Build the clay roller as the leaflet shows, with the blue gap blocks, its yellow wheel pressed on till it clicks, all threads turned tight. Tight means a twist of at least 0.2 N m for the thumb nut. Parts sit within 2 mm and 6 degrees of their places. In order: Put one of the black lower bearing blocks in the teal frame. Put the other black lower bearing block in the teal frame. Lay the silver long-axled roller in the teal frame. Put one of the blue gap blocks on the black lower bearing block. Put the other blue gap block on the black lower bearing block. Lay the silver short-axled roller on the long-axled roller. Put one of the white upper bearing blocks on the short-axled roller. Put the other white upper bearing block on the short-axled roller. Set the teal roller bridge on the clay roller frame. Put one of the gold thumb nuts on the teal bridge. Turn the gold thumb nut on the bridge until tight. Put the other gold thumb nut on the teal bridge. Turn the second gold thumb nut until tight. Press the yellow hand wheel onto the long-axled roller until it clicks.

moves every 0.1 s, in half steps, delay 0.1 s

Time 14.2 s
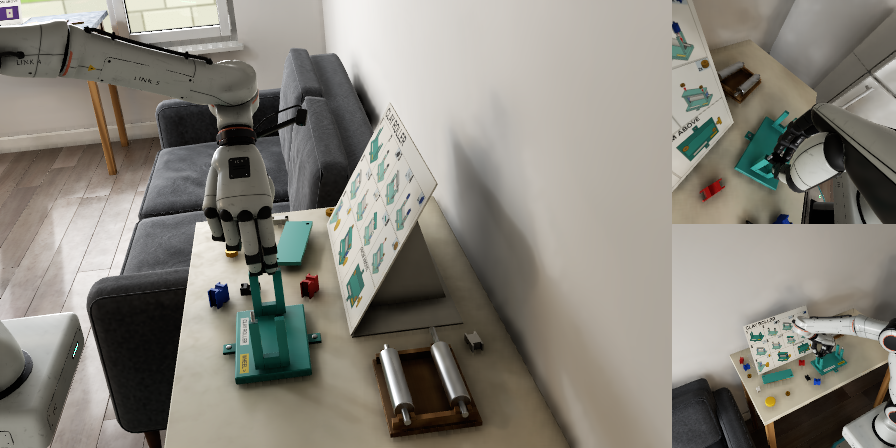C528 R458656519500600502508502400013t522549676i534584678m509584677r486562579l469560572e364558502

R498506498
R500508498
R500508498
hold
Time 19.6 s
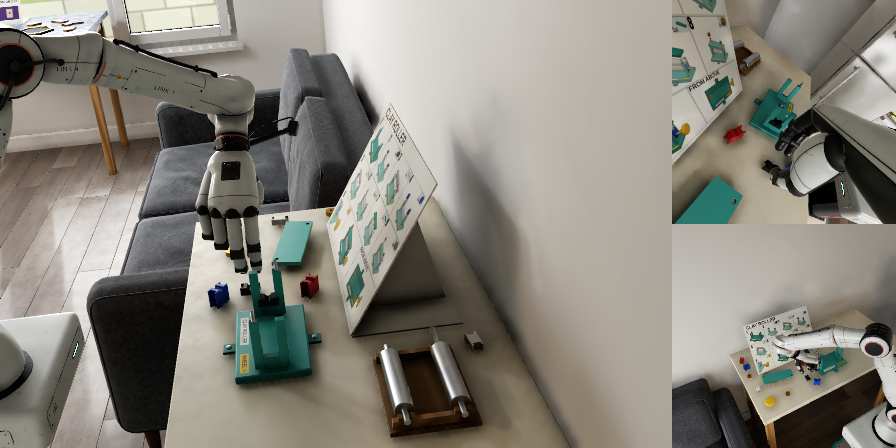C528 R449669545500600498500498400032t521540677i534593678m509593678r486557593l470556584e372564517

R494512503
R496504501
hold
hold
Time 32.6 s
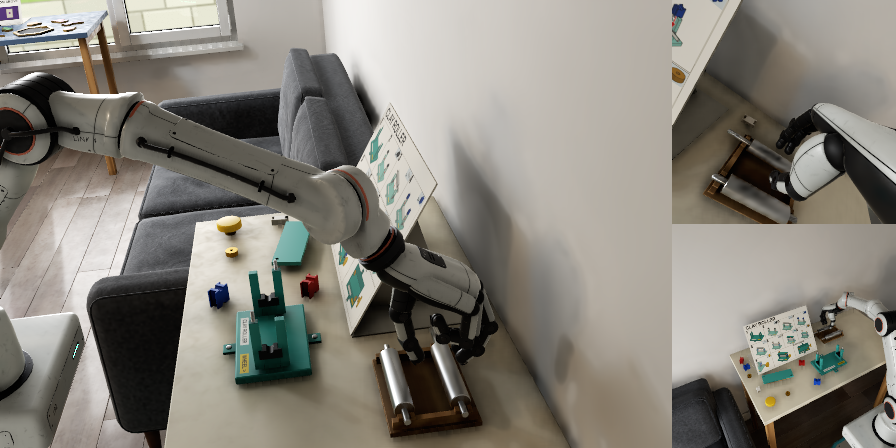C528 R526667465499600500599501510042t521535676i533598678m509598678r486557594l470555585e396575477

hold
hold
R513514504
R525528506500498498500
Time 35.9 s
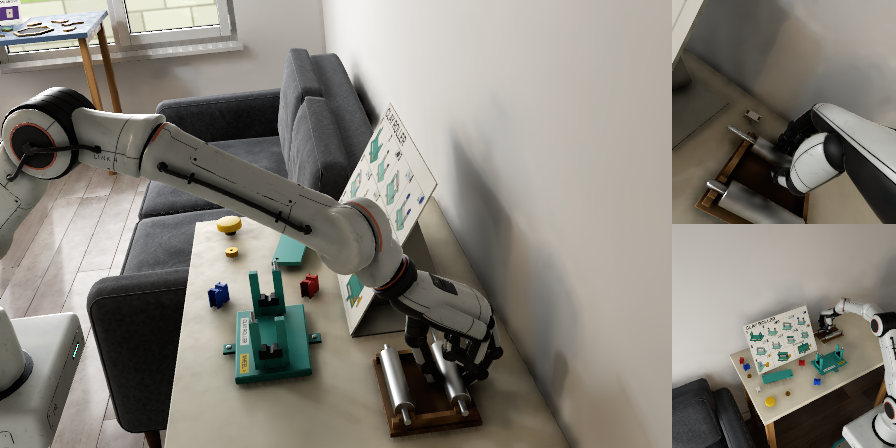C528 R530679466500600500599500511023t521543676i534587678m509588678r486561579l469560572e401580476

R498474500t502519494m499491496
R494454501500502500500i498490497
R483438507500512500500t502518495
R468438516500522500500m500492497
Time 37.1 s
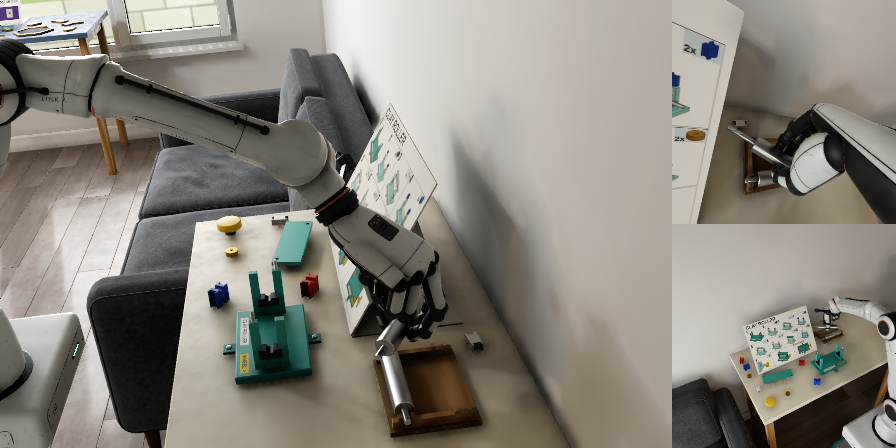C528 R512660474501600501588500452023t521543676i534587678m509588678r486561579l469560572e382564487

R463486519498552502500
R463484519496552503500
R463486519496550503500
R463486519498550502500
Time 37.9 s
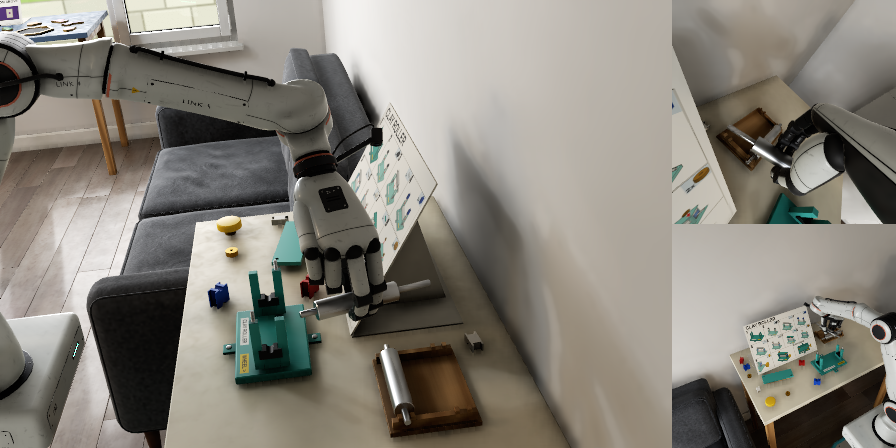C528 R496654482502600500527500404023t521543676i533587678m509588678r486561579l469560572e382564495

R463486519501550504500t502523493i498488496
R462486517501552504500t502524493m499489496
R462488517499552504500i498487496
R463488519501552504500
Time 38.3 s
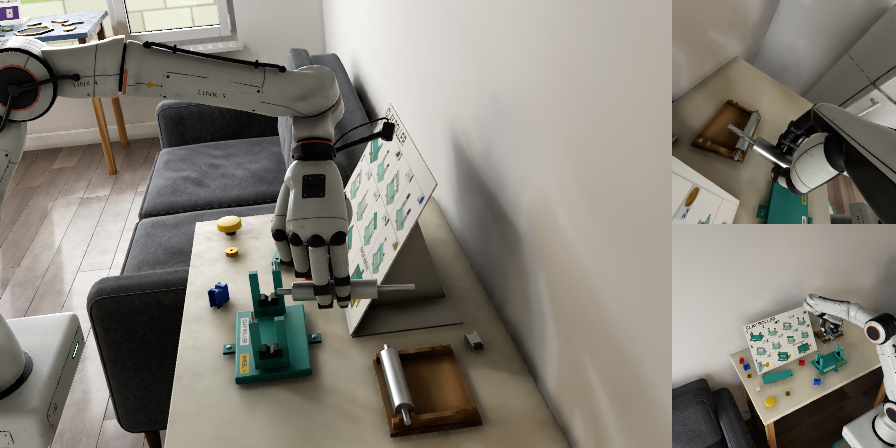C528 R488651486502600500488500401023t521544676i533587678m509588678r486561579l469560572e386567498

R463488519501550504500
R462486517500550502500t502523493
R462488517500550502500
R462490515501548504500t502522494i499488497m500490496
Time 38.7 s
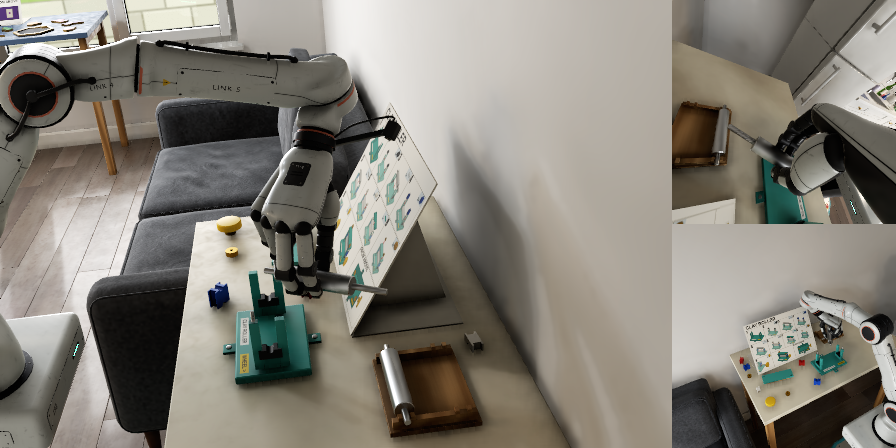C528 R481648490502600499452500412023t521544676i533587678m508588678r486561579l469560572e390570500

R466494514501546504500
R468496514502544502500t502521494i498488496
R468496514502540502500t502520494i498489496m499491496
R468496512501540504500t502518495i498491497
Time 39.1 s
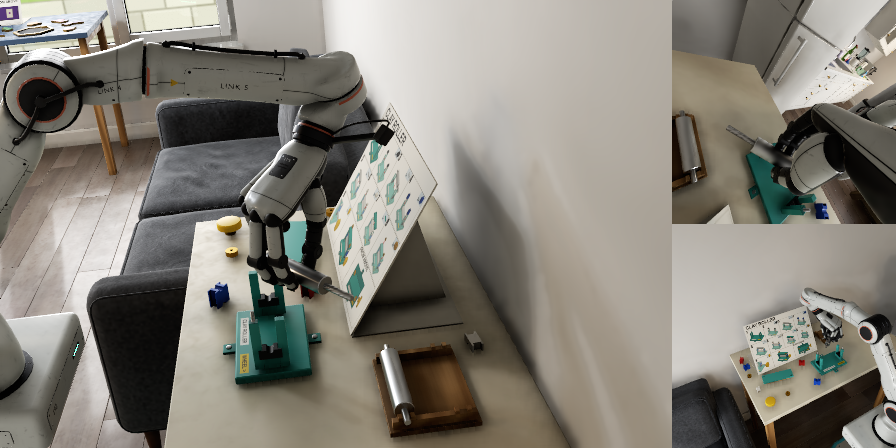C528 R473647493502600499425501433023t521543677i534587678m509588678r486561579l469560572e393572500

R468496514501540504500t502517495m500492497
R470496514500540502500
R468496512502540502500t502518495
R468496512502542502500
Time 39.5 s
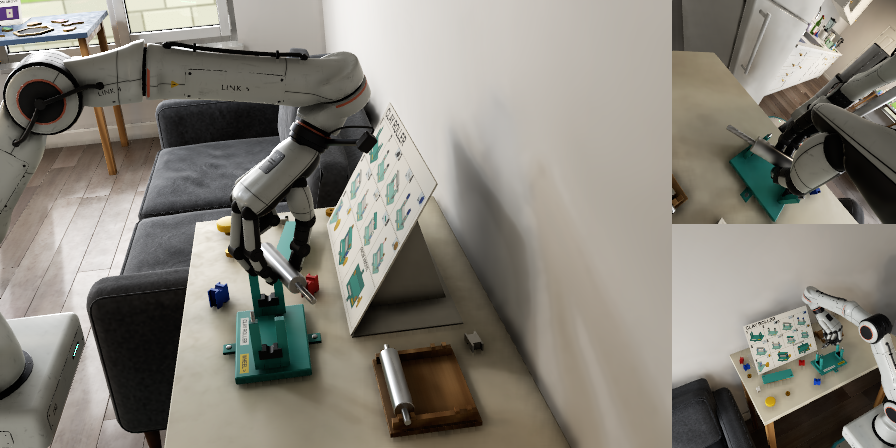C528 R467646496501600499409500459023t521543676i533587678m509588678r486561579l469560572e393572498

R468498512500540502500
R472510511500534502500
R477524508502526502500
R486538502502514500500
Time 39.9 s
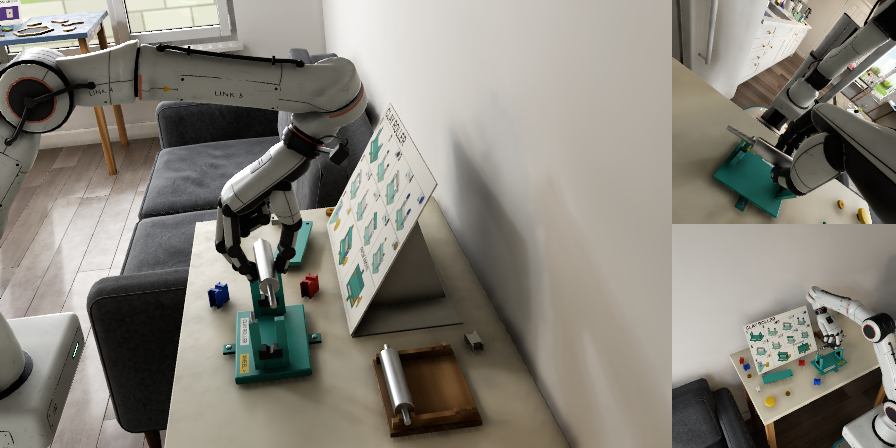C528 R461648499500600499401500485023t521543677i533587678m509588678r486561579l469560572e392571496

R494546501
R498550500
R498548498
R498540498
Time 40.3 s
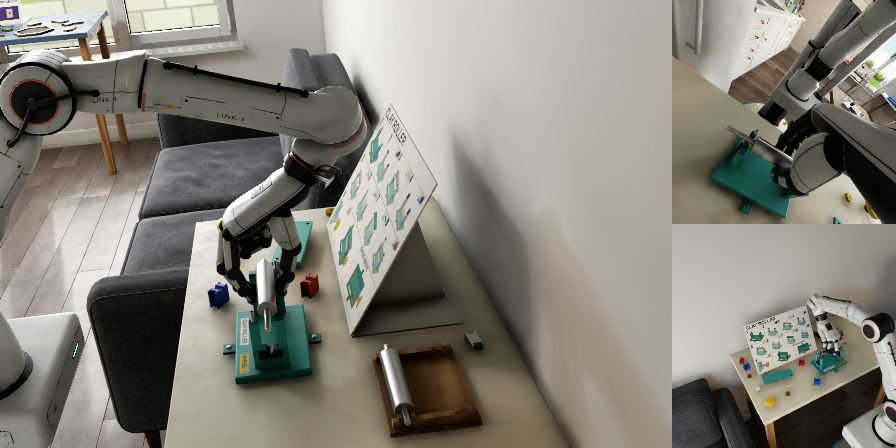C528 R460659499500600499401500489023t521543677i533587678m509588678r486561579l469560572e393571496

R498528498
R498516498
R498504498
hold
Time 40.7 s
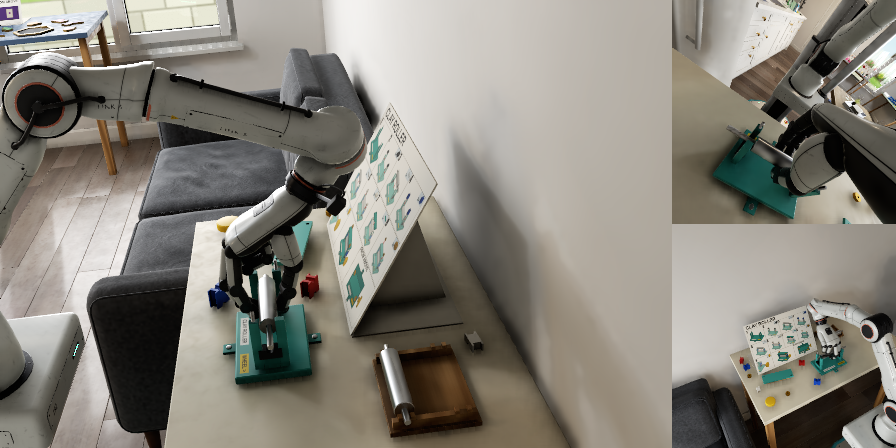C528 R460666499500600499401500489023t521543677i533587678m509588678r486561579l469560572e394573496

hold
R498498500
R498502500
R498506500500502500500
R496508501
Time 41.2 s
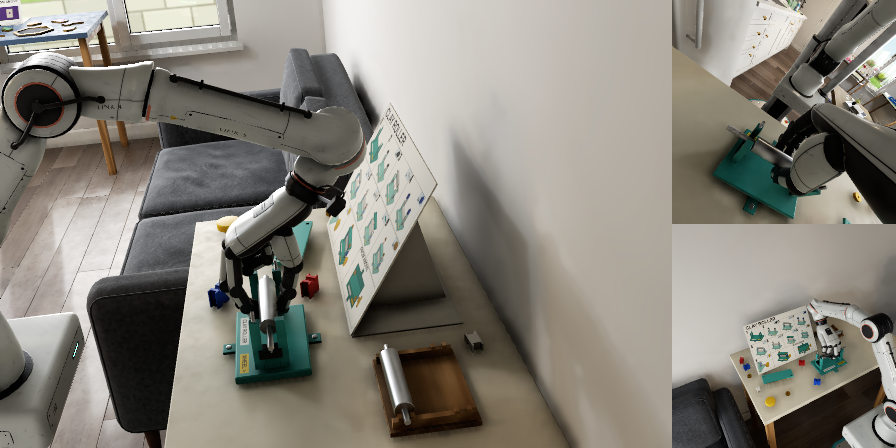C528 R460666499500600500401500489023t521543677i533587678m509588678r486561579l469560572e394573496

R496508501
R496506501
R498506500500502500500
R498506500
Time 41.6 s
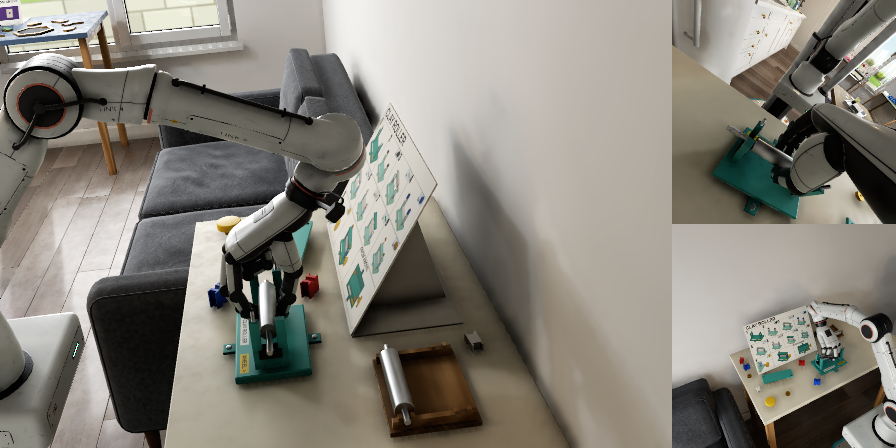C528 R460668500500600499401500490023t521543677i533587678m509588678r486561579l469560572e395573496

R498508500
R498508498
R498508498
R498508498502500500500
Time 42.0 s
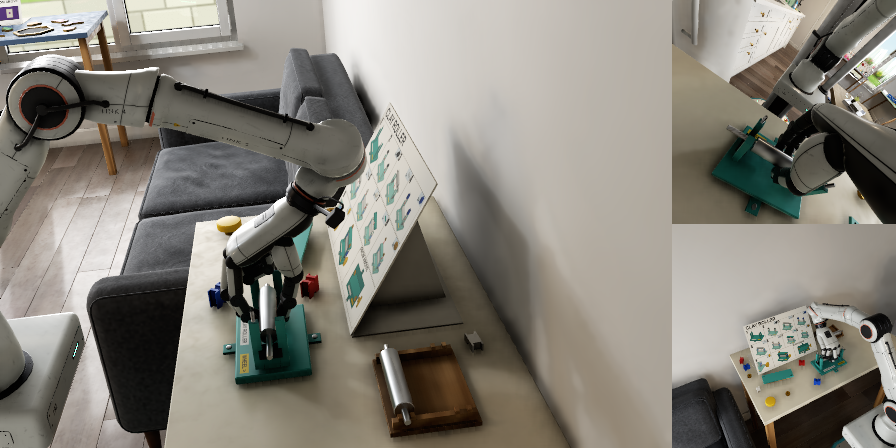C528 R460671500500600499400500491023t521543677i533587678m509588678r486561579l469560572e395574496

R498508498
R500508498
R498506500
hold
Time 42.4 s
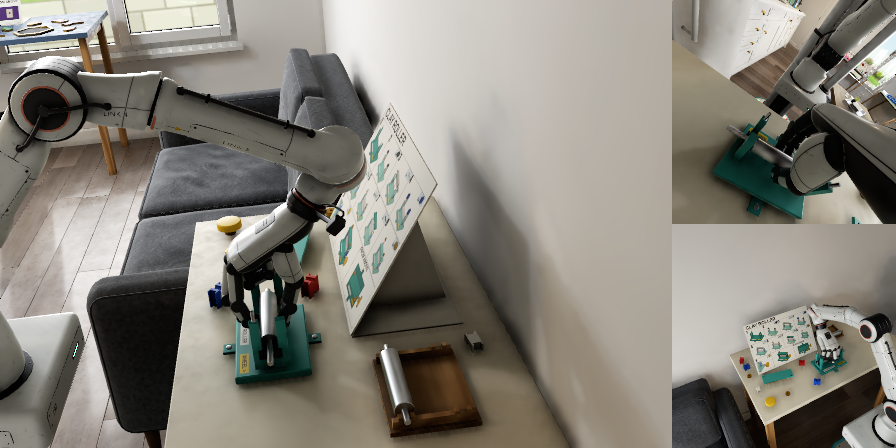C528 R460673500500600500400500491023t521543677i533587678m509588678r486561579l469560572e396574496

R498496498
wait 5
R498500500t502513497i499493498m499494498
Rt501504499i500498499m500498499
Rt500499500i500501500m500501500
Rt500499500i500501500m500501500
Rt500498500i500502500m500502500
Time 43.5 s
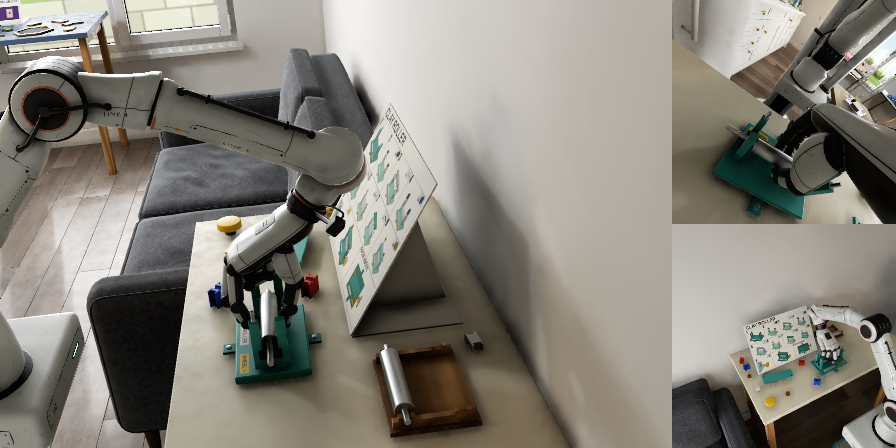C528 R460673500500600500400500491026t521541677i533588678m509589678r486561579l469560572e396574496

Rt500498500i500503500m500503500
Rt500494500i500507500m500507500r500499502l500499502
Rt500496500r500498506l501498505
Rt500498500r500498505l502496506
Rr500498508l501498507
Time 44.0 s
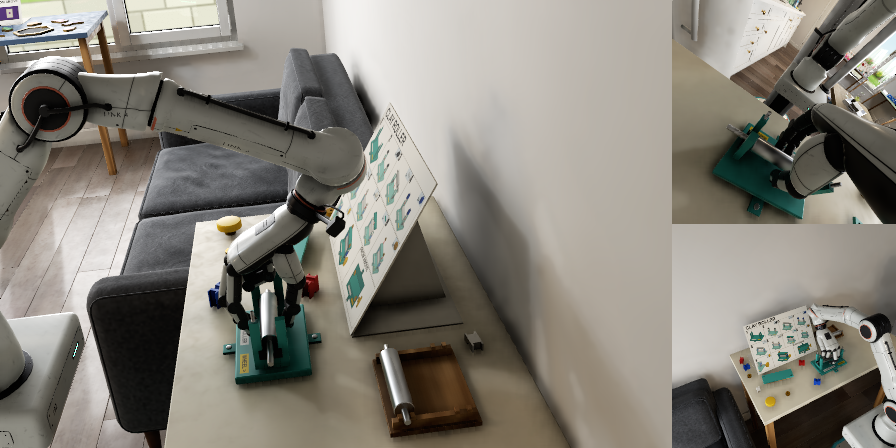C528 R460674500500600500400500491038t521536677i534595678m509595678r486560582l469558574e396574496

Rr500500505
Rr500501505l500500504
R500492498r500500503
R500468498l500500502
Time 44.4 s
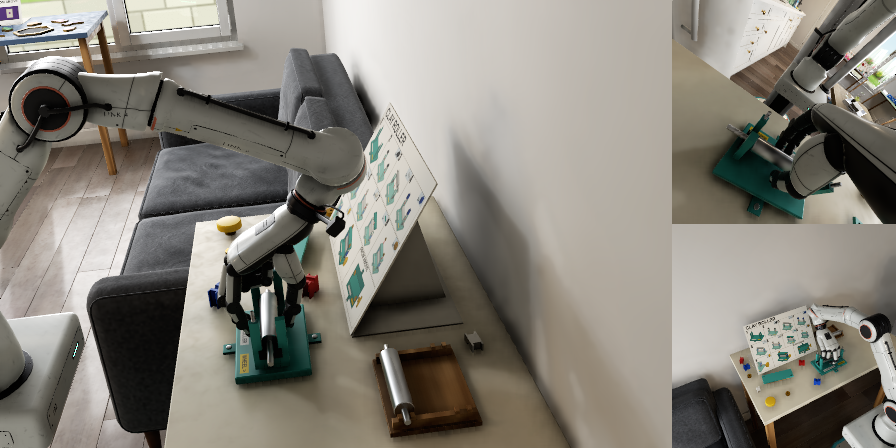C528 R460674500500600500400500491039t521536677i534596678m509596678r486559590l469556582e396574496

R498440498r500499502l501500502
R498422500
R498418502498498500500r500499502
R491428508498490500500
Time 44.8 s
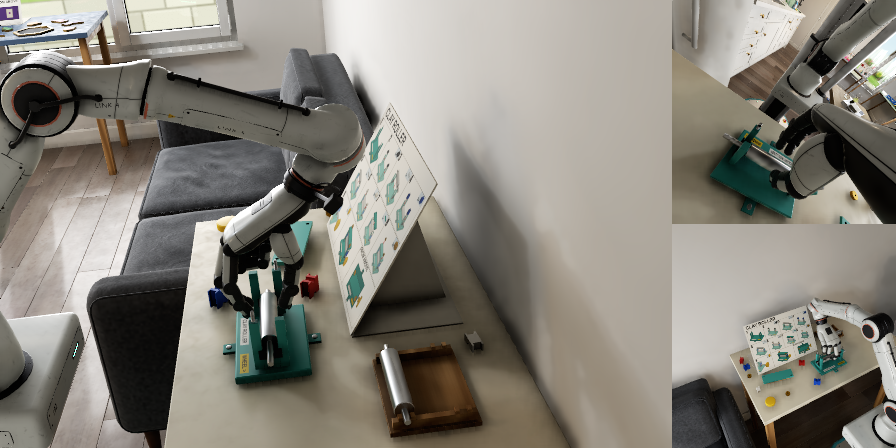C528 R460662500501600500400501491039t521536677i534596678m509596678r486558593l470556584e393571495

R485444517500480502500
R476468527498472502500
R473490529498466500500
R473500529498462502500
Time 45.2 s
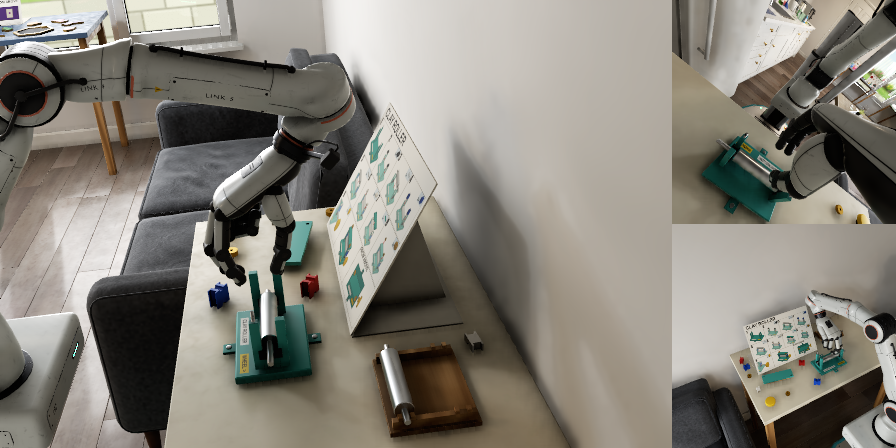C528 R457650503501600500403501477039t521536677i534596678m509596678r486557594l470556584e388568498

R476500527498462502500
R478504524500464502500
R479506520500464500500
R483506517500464500500
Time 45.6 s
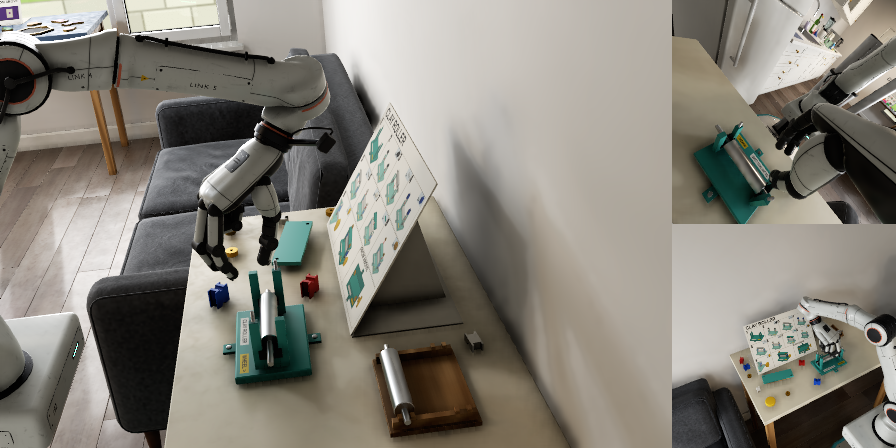C528 R452650510500600500413500450039t521536677i534596678m509596678r486557594l470556584e382565501

R483506517500464500500
R483508517498462500500
R483506517498462500500
R485506517500464500500
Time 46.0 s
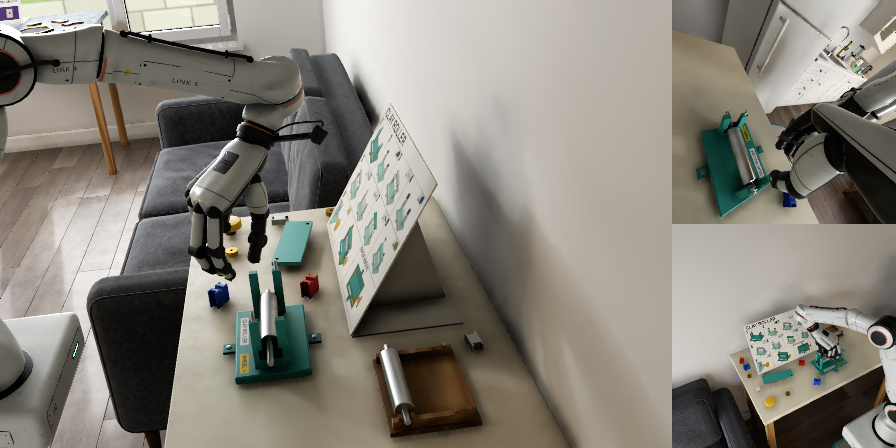C528 R449653514500600499431499428039t521536677i534596678m509596678r486557594l470556584e376562504

R485506517500464500500
R483508517500464500500
R483508517500464500500
R484506515500464500500
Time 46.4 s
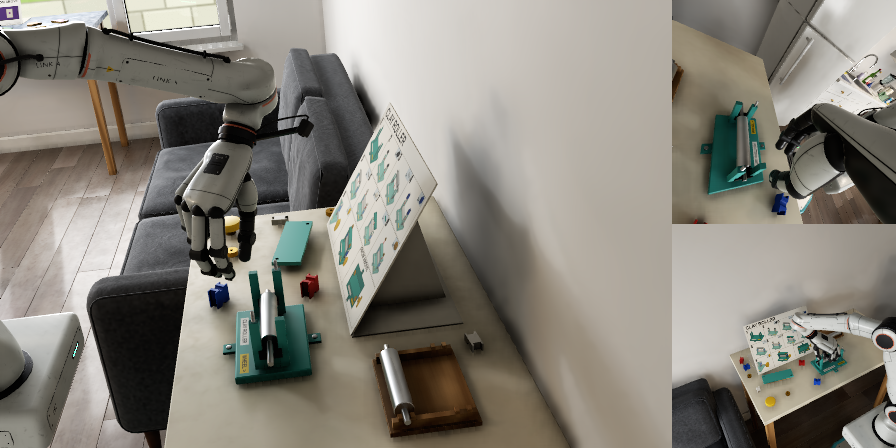C528 R446655518500600499454499411039t521536677i534596678m509596678r486557594l470556584e369560504

R484506515500464500500
R485506517500464500500
R483508517500464500500
R483506517500464500500
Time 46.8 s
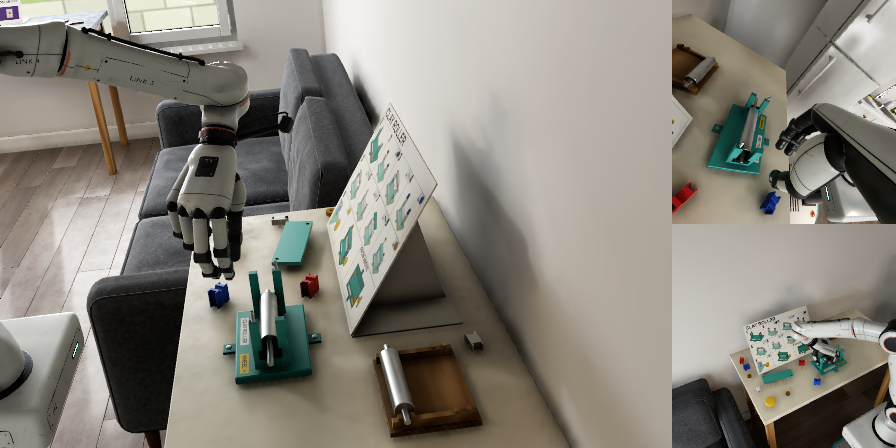C528 R442656522500600498481498402039t521536677i534596678m509596678r486557594l470556584e362557504

R484506515500464500500
R484508515500464500500
R484508515502464500500
R486508515502464500500
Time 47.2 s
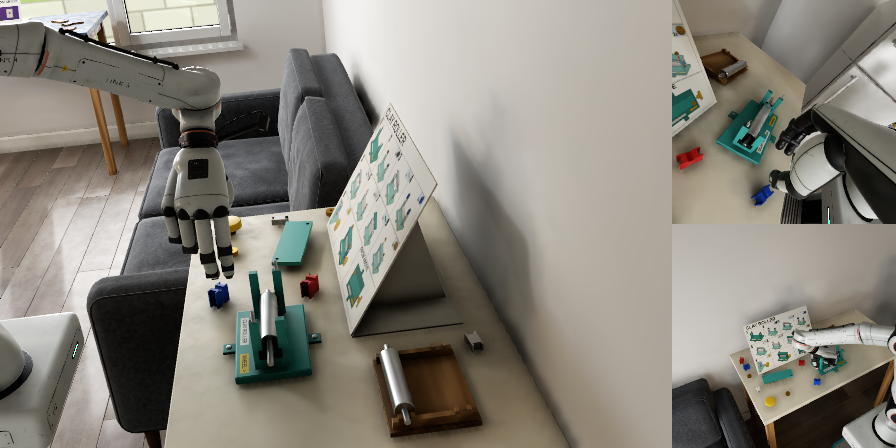C528 R439659526500600498509498400039t521536677i534596678m509596678r486557594l470556584e355555501

R486510513500464500500
R486512513500464500500
R486512513500462500500
R486512513500462500500
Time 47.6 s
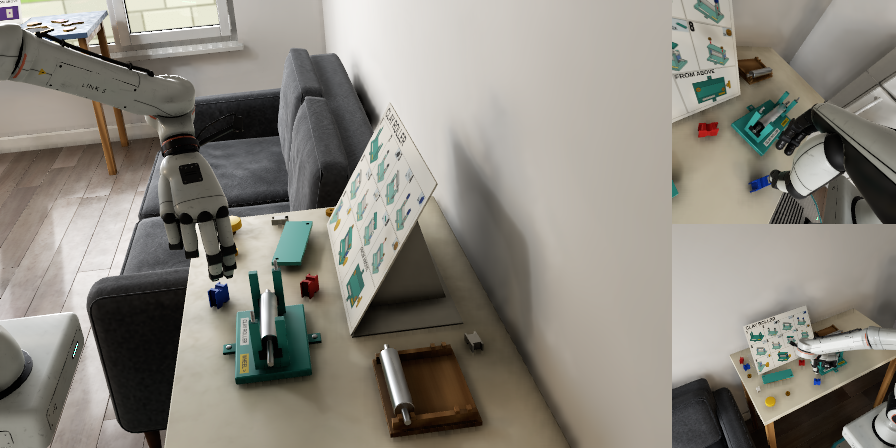C528 R436661529501600498536498407039t521536677i534596678m509596678r486557594l470556584e349554497

R486512513502464498500
R486512513502464498500
R486512513502464500500
R486512513502464500500
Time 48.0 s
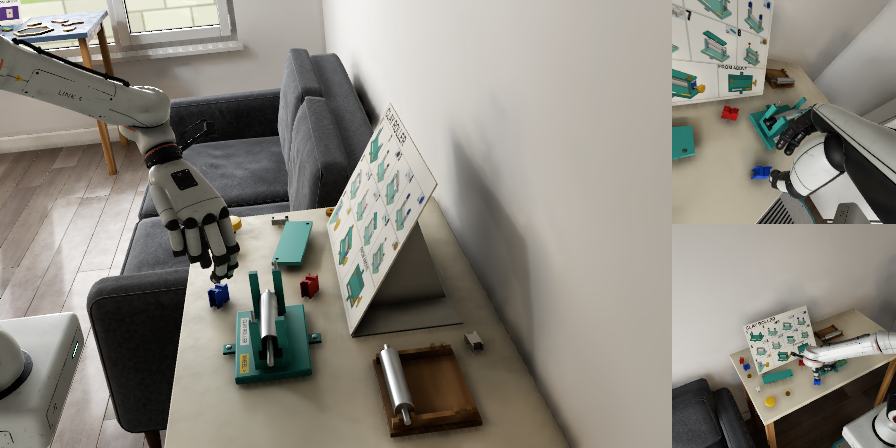C528 R433664533502600498562497421039t521536677i534596678m509596678r486557594l470556584e343553492

R486512513500464500500
R486510511500464500500
R488510510502468500500
R491506508502478500500
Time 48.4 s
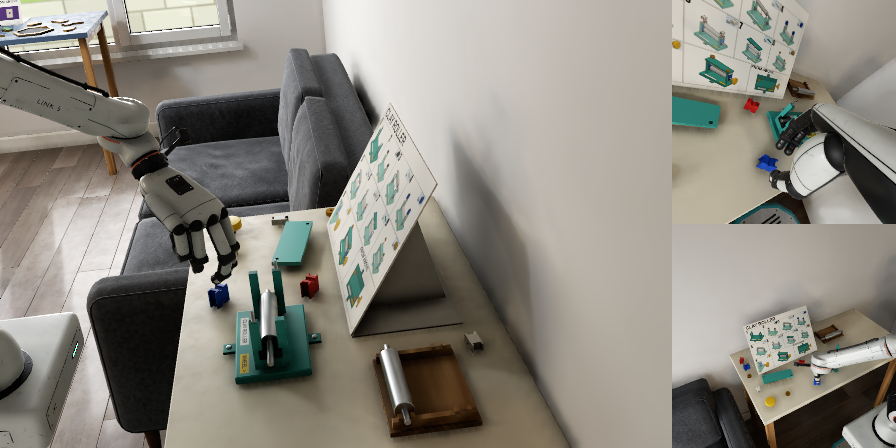C528 R431667536502600498581497441039t521536677i534596678m509596678r486557594l470556584e338553487

R494504503502486500500
R498502500502492500500
hold
hold
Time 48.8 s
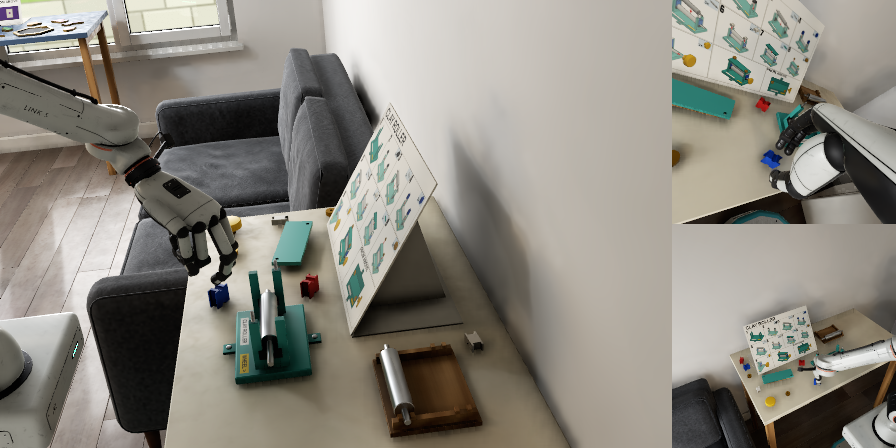C528 R429669537502600499588497452039t521536677i534596678m509596678r486557594l470556584e335553484

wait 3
R502502498
hold
hold
R502500498
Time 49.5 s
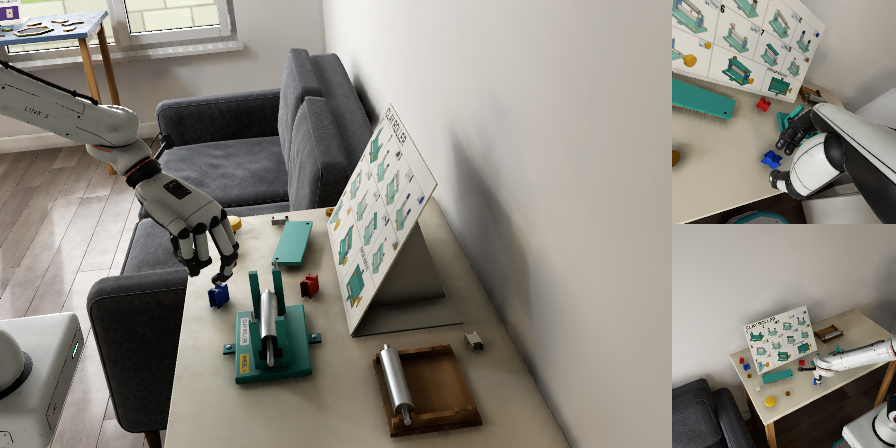C528 R430669537502600499588497452039t521536677i534596678m509596678r486557594l470556584e335553484

R511510492
R520522488500498500500
R517528491
R509528494
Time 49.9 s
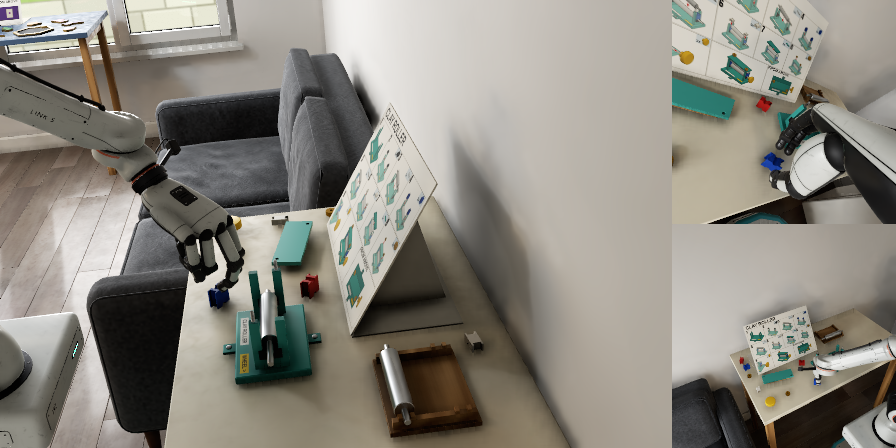C528 R432672536502600499588498453039t521536677i534596678m509596678r486557594l470556584e337553486

R502526498
R500522498
hold
R500502498
